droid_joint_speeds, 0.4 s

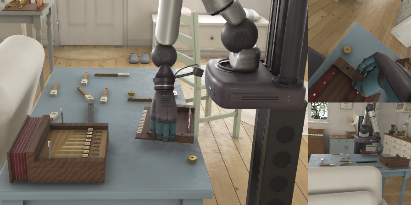R joints 4 35 30 135 23 7 -92, 286 157 838, -2 -29 -96, 1 96 -29, 17, tips 18 31 124, 21 64 124, 4 62 125, -12 60 121, -28 62 109. Torso joints 694. Base. Camera 397 1419 1431, -5 -93 -36, -100 4 2

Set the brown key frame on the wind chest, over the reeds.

[-0.03, -0.53, -0.13, 0.10, 0.30, 0.21, 0.41, 0.98, 0.000, 0.000, 0.000, 0.000, 0.000, 0.000, 0.000, 0.000, 0.000, 0.000, 0.000, 0.000, 0.000, 0.000, 0.000, 0.002, 0.000, 0.000, 0.000]
